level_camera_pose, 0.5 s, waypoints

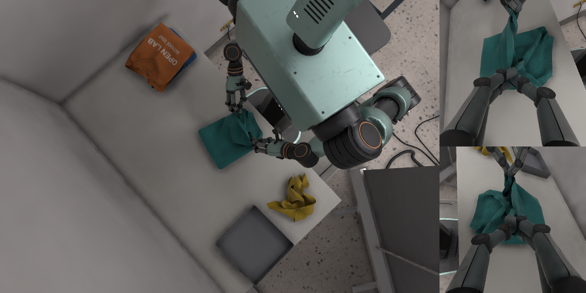R 75 1216 273, 8 58 -81, -77 -48 -42, 0, tips 0 0 144, 12 -5 144, -12 6 148. L 149 1214 146, -62 73 28, 77 48 43, 0, tips 0 5 146, 12 -1 147, -12 -7 147. Base. Camera 1322, 0 99 10, 100 0 0
R519804318508558419423452458000t500500500i500500500m500500500 L537803287438573528577548543000t500500500i500500500m500500500 B500500500

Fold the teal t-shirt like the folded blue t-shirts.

R525817322506559419424450458000t500509495i500496498m500488494 L543816290437574524576550542000t500485492i500511494m500513494
